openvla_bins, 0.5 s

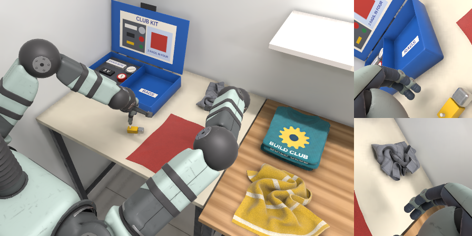R 188 6 1043, 1 72 70, 25 -68 69, 33, tips 13 16 104, 20 62 105, 6 62 105, -8 34 55. L -168 -4 1106, -15 69 70, -10 70 -71, 40, tips 13 -13 105, 20 -66 105, 5 -66 106, -8 -34 55. Base. Camera 853, -1 -71 -70

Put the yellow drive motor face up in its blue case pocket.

130 128 127 128 128 128 106 128 128 128 128 128 128 128 128 128 128 128 128 129 129 128 128 128 128 127 128 128 128 128 128 128 128 128 128 128 128 128 128 128 128
